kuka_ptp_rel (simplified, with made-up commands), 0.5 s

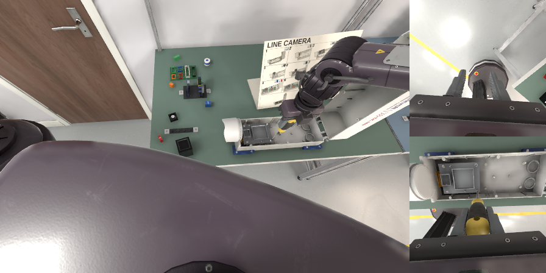R joints 106 28 -128 98 -59 10 -49, 483 -149 1051, 0 0 -100, 46 -89 0, 31. L joints 67 136 -101 121 -58 1 -47, 108 539 1054, -1 0 -100, 87 -50 0, 44. Torso joints 913. Base. Head 20 66. Camera 110 22 1601, 38 14 -91, 34 -94 0

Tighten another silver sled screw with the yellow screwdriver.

R: PTP_REL {A1 0.82, A2 -0.91, A3 -1.63, A4 -0.54, A5 1.38, A6 1.06, A7 -58.47}
R: GRIP(0.0)
